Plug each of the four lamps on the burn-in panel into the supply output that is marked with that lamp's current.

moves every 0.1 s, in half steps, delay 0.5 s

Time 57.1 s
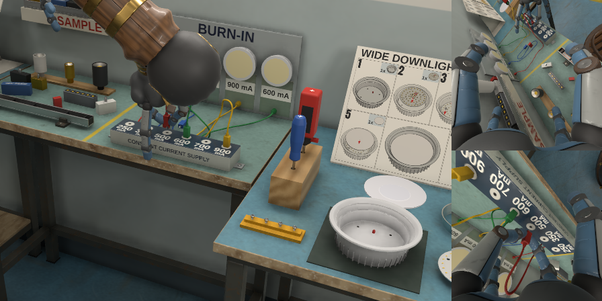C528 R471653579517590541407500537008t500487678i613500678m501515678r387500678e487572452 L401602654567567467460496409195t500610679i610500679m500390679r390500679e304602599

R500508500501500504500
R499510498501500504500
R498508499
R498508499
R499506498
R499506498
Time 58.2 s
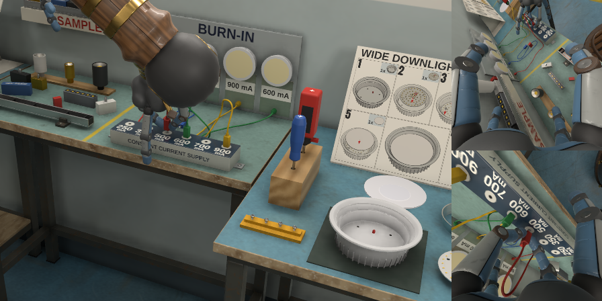C528 R471656579514590541407498537009t500486678i615500677m500515678r385500677e487573451 L401602654567567467460496409195t500610679i610500679m500390679r390500679e304602599

R498520499t500526482m503463472
R500520500t500527481m503461470
R499522498m501461469
R500500500500500500500
hold
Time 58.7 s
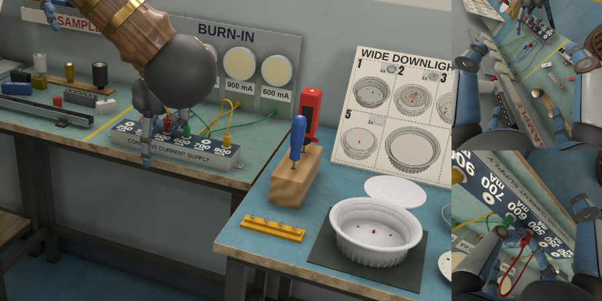C528 R471658579515590542407498537008t500487678i615500677m499515678r385500677e486573451 L400602654567567467460496409195t500610679i610500679m500390679r390500679e304602599

hold
R499500496
hold
hold
hold
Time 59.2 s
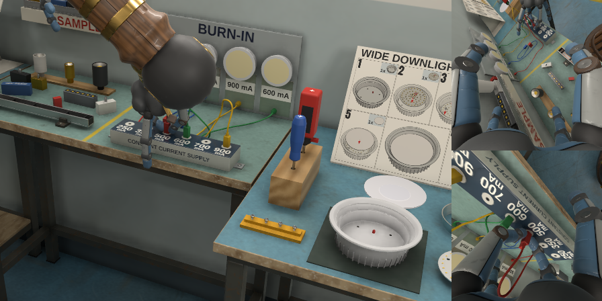C528 R471658580515590542407498537008t500487678i615500677m499515678r385500677e486574451 L400602654567567467460496409195t500610679i610500679m500390679r390500679e304602599

R498500499497500503500t500523484i504500498m501465474r496500498
R498500499495500504500t500511493i516500492m501481488r485500492
R498500499492500502500t500497499i522500487m501499498r474500484
R498500499492500502500t500493501i517500490m501505501r479500487
R500500500494500502500t500493501i516500488m501506501r486500490
R500498500494500502500t500494502i512500491m501506502r491500493
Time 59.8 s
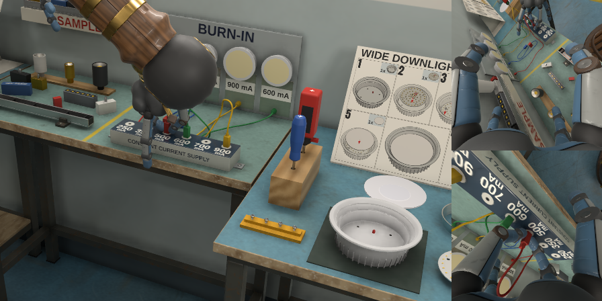C528 R471658580515590542407498537008t500487678i615500677m499515678r385500677e486574451 L400602654567567467460496409195t500610679i610500679m500390679r390500679e304602599

R500496500494500502500t500494502m501504501
R499492498t500495502m500501500
R499474496498500501500m500499500
R499452496498500501500t500498501
R496430495t500502500
